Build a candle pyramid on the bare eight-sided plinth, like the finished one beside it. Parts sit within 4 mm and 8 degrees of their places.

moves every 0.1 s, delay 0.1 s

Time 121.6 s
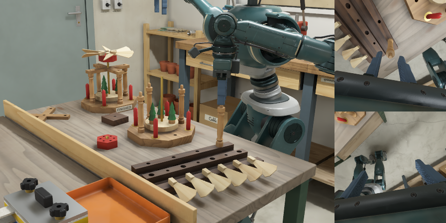C519 R492537704501600501471500596110e526516761 L539587524500600500521500598037e611549514

L500520500
L500514500
L500508501
hold
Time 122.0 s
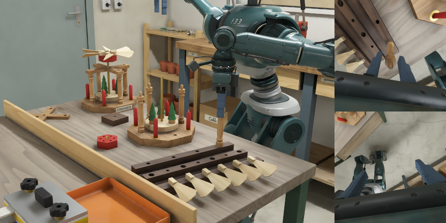C519 R492537704501600501471500596110e526516761 L539594524500600500521500598037e612550514

L500500500
L500500499500500501463
hold
hold
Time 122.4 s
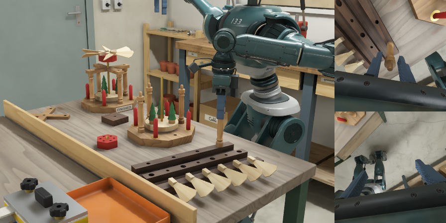C519 R492537704501600501471500596110e526516761 L539595524500600500521500598031e613551514

hold
L500498501
L500490500
L499481500
